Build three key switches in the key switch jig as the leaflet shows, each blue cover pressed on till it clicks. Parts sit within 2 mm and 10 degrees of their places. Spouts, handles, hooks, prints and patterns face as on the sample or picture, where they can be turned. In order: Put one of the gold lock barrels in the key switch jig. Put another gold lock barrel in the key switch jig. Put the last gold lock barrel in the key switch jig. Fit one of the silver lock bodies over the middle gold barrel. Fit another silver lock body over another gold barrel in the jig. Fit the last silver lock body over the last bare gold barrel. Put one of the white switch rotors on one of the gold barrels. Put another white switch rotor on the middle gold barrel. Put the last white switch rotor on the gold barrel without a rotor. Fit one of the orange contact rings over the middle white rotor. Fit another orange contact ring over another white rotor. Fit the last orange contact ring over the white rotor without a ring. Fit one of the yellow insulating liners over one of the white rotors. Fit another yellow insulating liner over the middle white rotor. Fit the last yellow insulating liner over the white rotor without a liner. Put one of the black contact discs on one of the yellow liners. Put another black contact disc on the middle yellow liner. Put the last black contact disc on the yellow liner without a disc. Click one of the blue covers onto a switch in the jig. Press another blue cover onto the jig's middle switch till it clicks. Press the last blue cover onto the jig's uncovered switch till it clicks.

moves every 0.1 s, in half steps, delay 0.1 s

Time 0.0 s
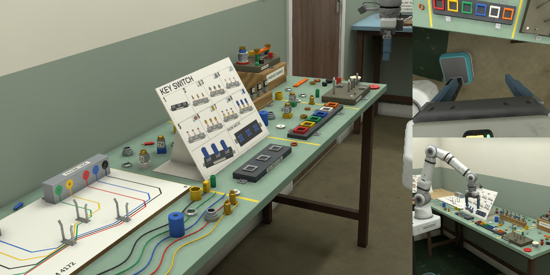C521 R651613711500600501532499595110e659507632

hold
B503500494
B511500481
B521499460
R498502504 B530499439
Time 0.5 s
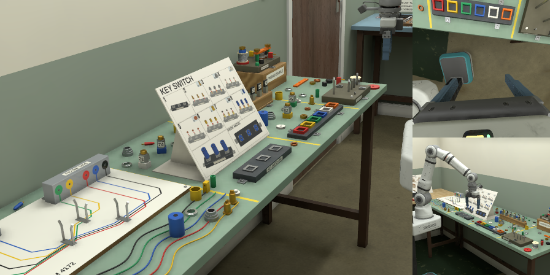C521 R651613713500600501534499594110e658507633

B536499424
B538498413
R502500501 B535497413
B527498423
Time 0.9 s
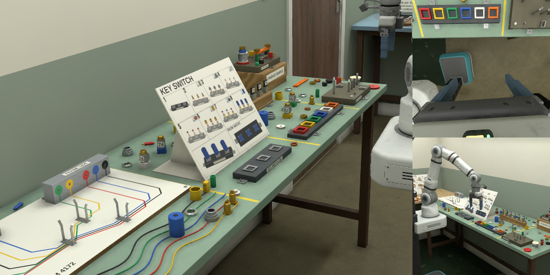C521 R654613721500600501547499588110e651507640

B517497444
R500498500
R497502501
R499498497
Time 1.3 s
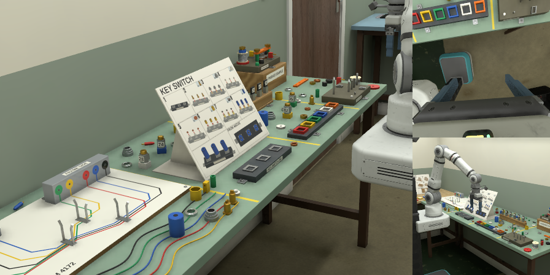C521 R661613724500600501557499582110e648507644

R499498497
hold
hold
hold
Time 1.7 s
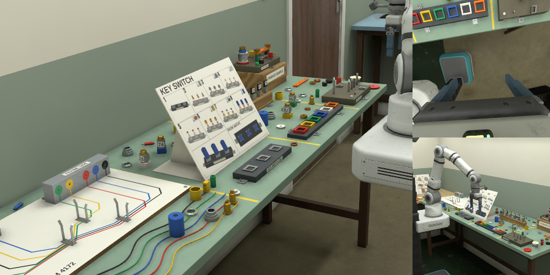C521 R661613723500600501557499582110e648507644

hold
hold
R490506509500498500460 B500500500
R479516519498494499460
R459530542497490501460
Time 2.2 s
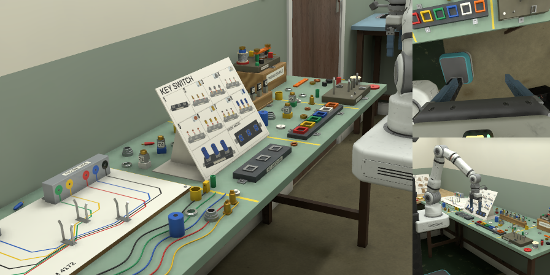C521 R661613723500600501556499583110e648507644

R441544558499486502460
R425556573500482500460
R417562580500478500460
R413564585502478501460
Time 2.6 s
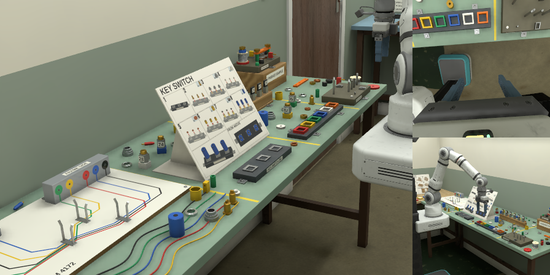C521 R650621734500600500549500587074e646512657

R413564585502478501468
R414564583502478501500
R413564585502478501500
R413564585502480501500
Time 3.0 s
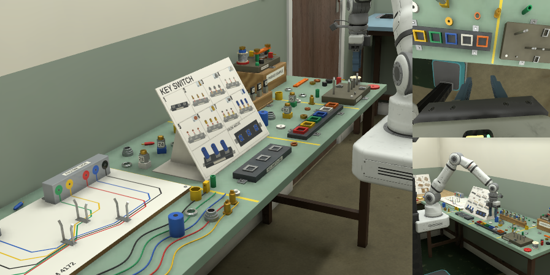C521 R633634751500600500534500594038e639523675

R413564585500480500500
R413564585500478500500
R416562582502478501500
R427554572502482501500
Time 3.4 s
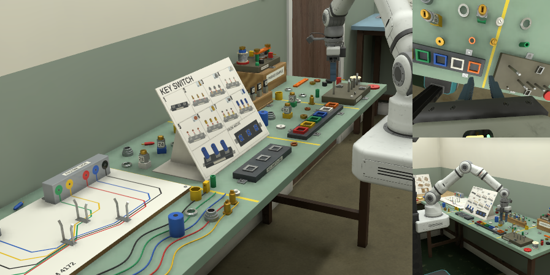C521 R615647768501600499520501598033e629539691

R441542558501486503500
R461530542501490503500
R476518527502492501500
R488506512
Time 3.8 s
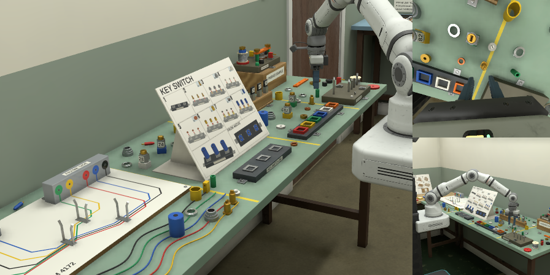C521 R603656780500600499510501600033e623555700

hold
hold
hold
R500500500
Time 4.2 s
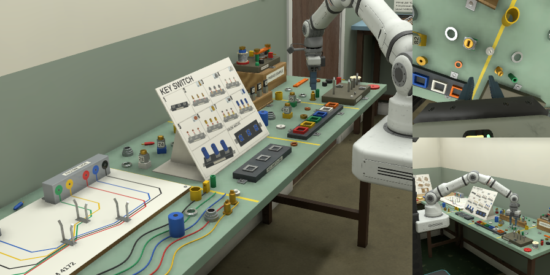C521 R601657782500600500508500600033e622557701

hold
R501498503
R502494512
R504490528
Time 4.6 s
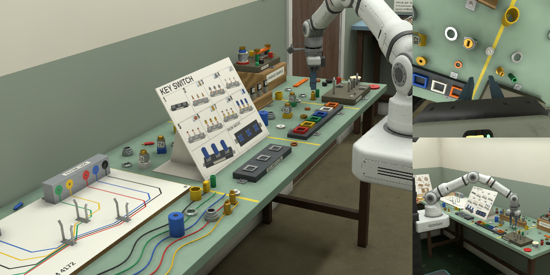C521 R601657782500600500508500600033e622557701

R507498551
R510508565
R509514558
R505512539
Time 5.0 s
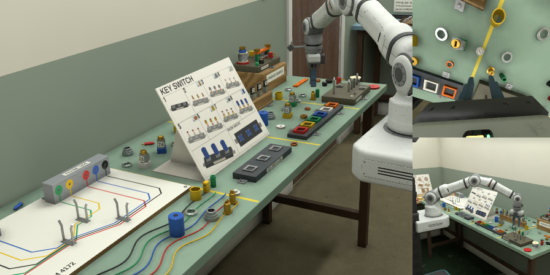C521 R602657791500600500508500600033e622567706

R504516517
R502526505
R500538500
R500546500
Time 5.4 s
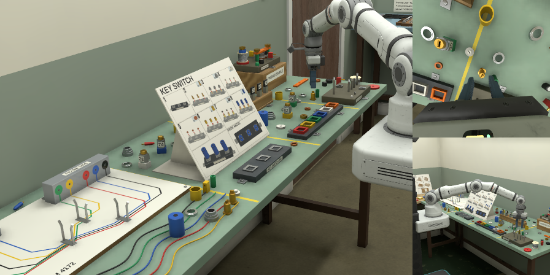C521 R603660796500600500508500600033e623576709

R500544500
R500538500
R500526500
R500514500
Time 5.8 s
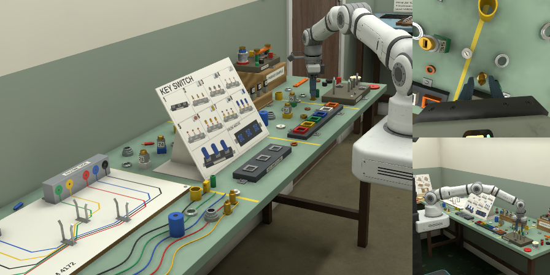C521 R603669796500600500508500600033e622581710

R500504500
hold
hold
R500500500500500500476
hold
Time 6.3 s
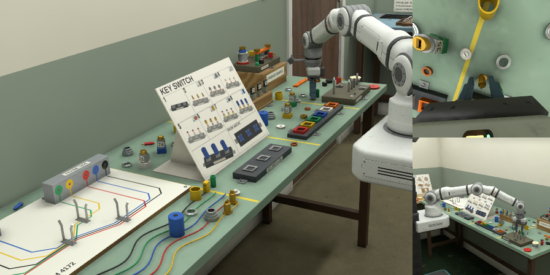C521 R603671796500600500508500600033e622582710

hold
hold
hold
hold
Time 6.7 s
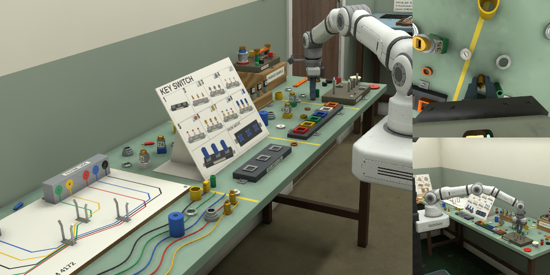C521 R603671796500600500508500600016e622582710

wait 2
R500486500
R500466500
R500436500
R499416497
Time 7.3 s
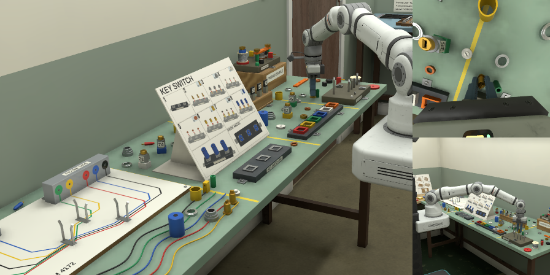C521 R603667796500600500508500600016e622580710

R496416488500504500500
R492432473500508500500
R480460444500518500500
R468482415498526499500
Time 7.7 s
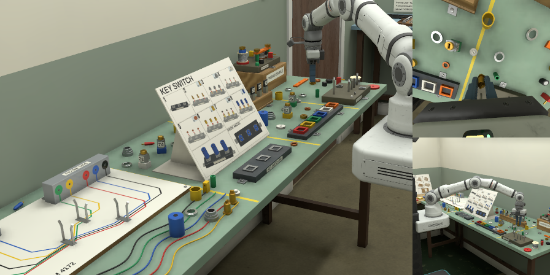C521 R602652792500600501512499599016e622568706

R458494387498532499500
R454496375500536500500
R455498369500538500500
R455500369498540499500
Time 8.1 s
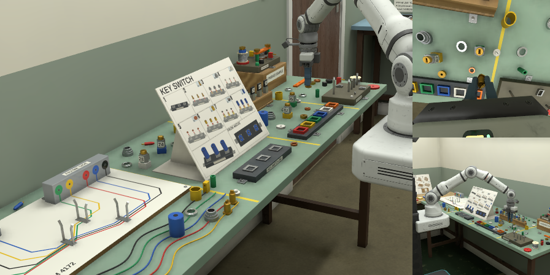C521 R593651770500600501534499594016e619548695

R453500368497540501500
R453498368497538501500
R453498368498538499500
R452500370498538499500
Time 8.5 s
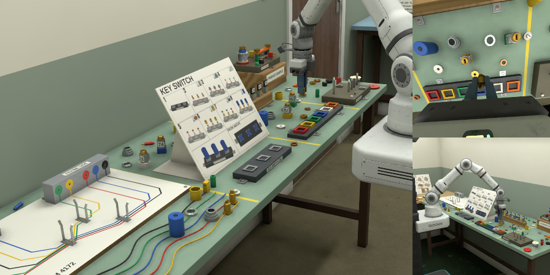C521 R584651744500600500558500581016e614533681

R452500370498540499500
R454498371500540500500
R454498371500540500500
R452498370498538499500
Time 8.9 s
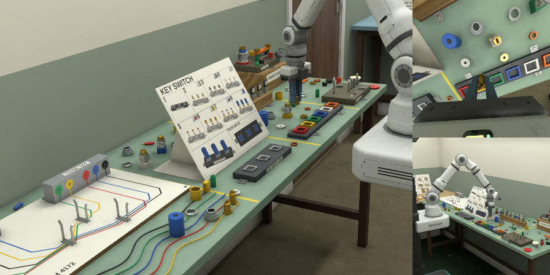C521 R574651717500600501578499562016e609524667

R452500370498538499500
R454500371500538500500
R454500371499540502500
R451500372499540502500
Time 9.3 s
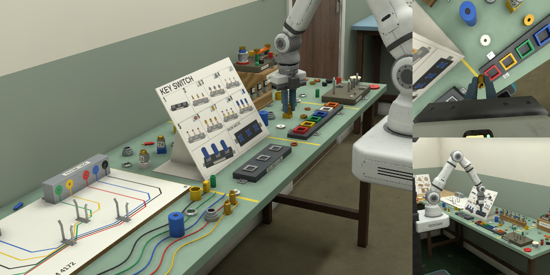C521 R565651691500600501592499539016e605519654

R452510374498538499500
R456520382498536499500
R461532400498530499500
R468536420499524502500
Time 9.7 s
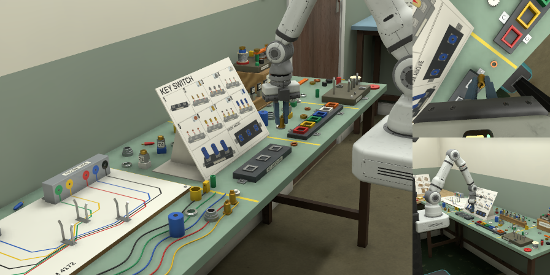C521 R556654666500600500599500513016e599517642

R478532443499516502500
R486520466499510502500
R493508484500506500500
hold
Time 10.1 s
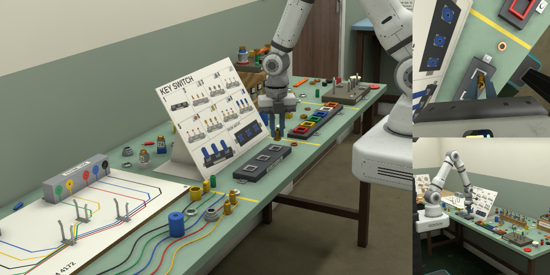C521 R552659656500600500600500503016e593519638

hold
hold
R497502501498498499500
R494506500498496499500
R492512499500496500500
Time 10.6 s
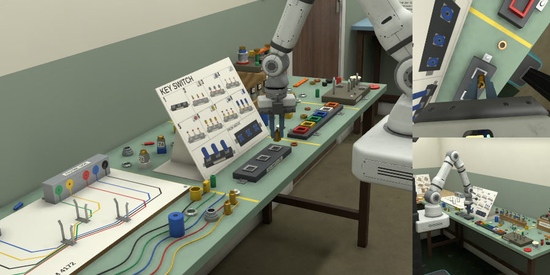C521 R551659656500600500600500503016e592519638

R493516497500496500500
R496520498
R498520499500498500500
R500518500
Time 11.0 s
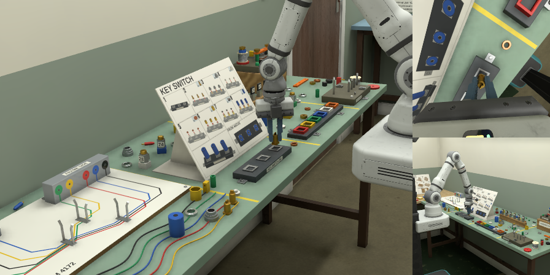C521 R550663655500600500600500505016e589522638

R501514498
R500510500
R500506500
R500504500
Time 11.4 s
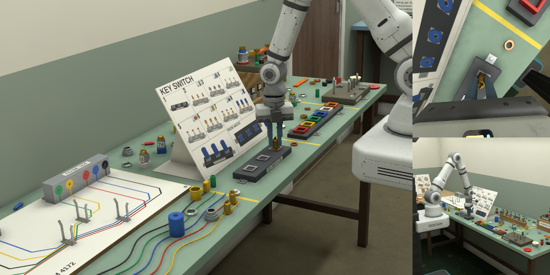C521 R550666655500600500600500506016e587524639

hold
hold
hold
R500498500500500500512
hold
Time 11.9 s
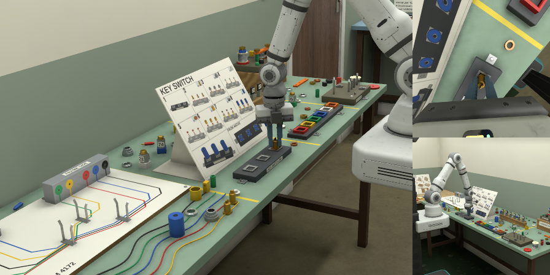C521 R550666655500600500600500506016e586524640

hold
hold
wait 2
R502492501
R502476501
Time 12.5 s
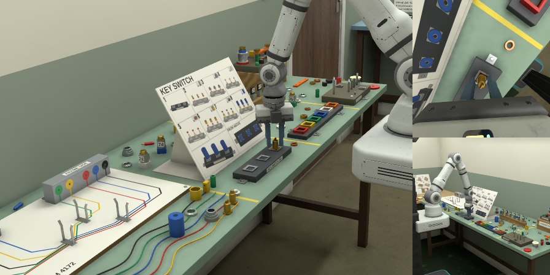C521 R550666655500600500600500506028e586524640

R498458495
R495442487
R482446465500500500505
R469464433500502500500
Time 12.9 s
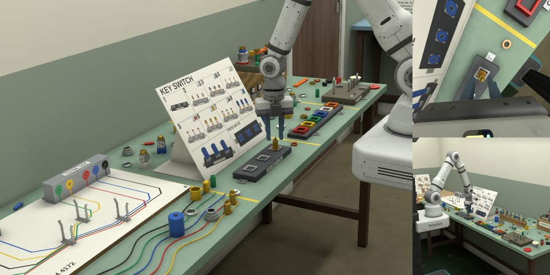C521 R550659654500600500600500506028e591519637

R456486402500504500500
R446496380500504500500
R441498370500504500500
R440500367500504500500
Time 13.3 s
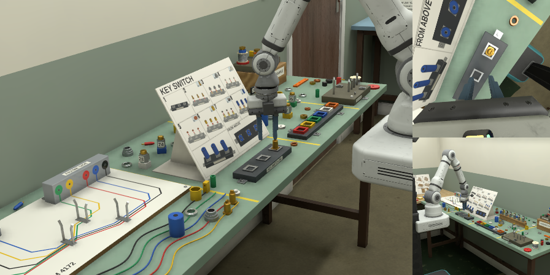C521 R542654637500600500600500504033e591518626

R440500367500504500500
R440500367499504502500
R438500366497504501500
R438504366497504501500
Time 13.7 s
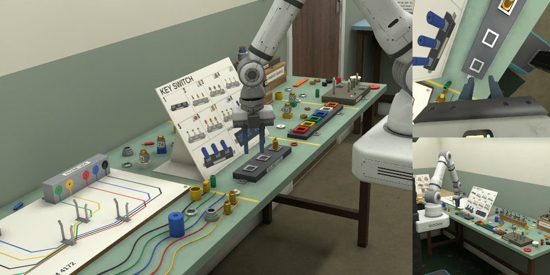C521 R530654610500600501600500501033e585521612

R443510377498504499500
R451514393500504500500
R462514419
R475512446499502502500
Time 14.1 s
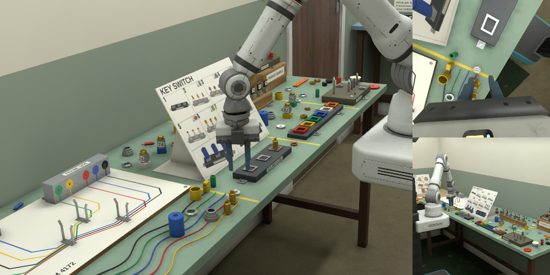C521 R518655585501600501600499498033e578527599

R488508471
R496502490
R499500497
hold
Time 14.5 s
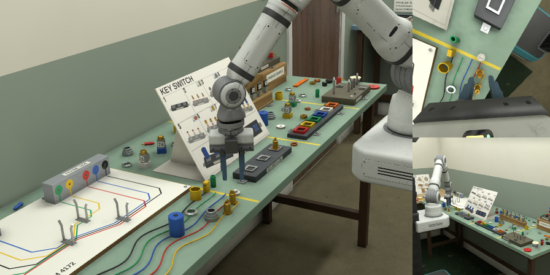C521 R515657578500600500600500497033e576531595

hold
R495502496
R490508492
R491518490
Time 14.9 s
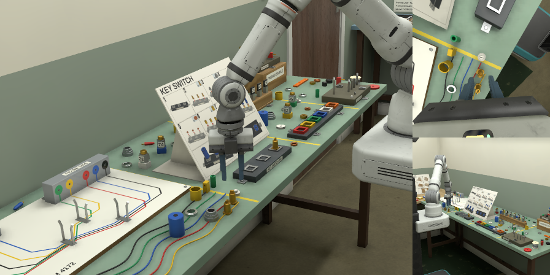C521 R514657577500600500600500497033e576531595

R497526497
R502538501
R502546501
R500546500
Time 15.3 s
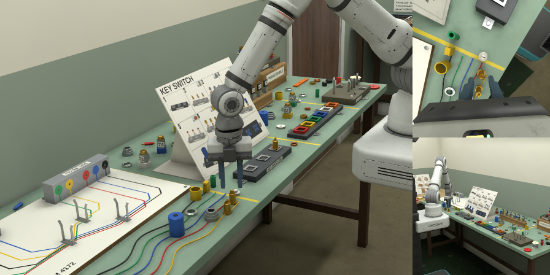C521 R514663576500600500600500497033e573534594

R500538500
R500526500
R500516500
hold
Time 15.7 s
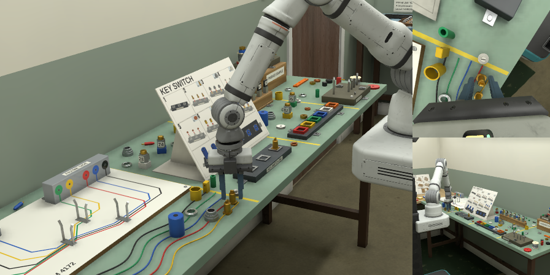C521 R514671576500600500600500497033e569539593

hold
R500500500500500500476
hold
hold
hold
